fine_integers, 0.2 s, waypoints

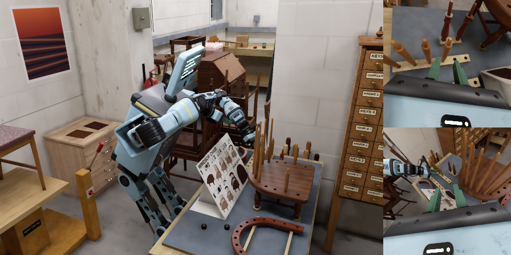R 445 -29 1187, 48 66 -58, 81 -59 0, 30. L 560 313 884, 71 -28 -65, -36 -93 1, 30. Base. Camera 890 -1379 1755, -40 83 -39, 91 42 -2
44517,-2870,118697,-22049,-11132,-11394,3036,56043,31320,88353,26651,-4929,12254,3031,0,0,0

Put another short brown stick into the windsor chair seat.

44590,-2888,118660,-22054,-11131,-11387,3036,56966,31289,85456,26668,-4934,12231,3031,-12,-13,1
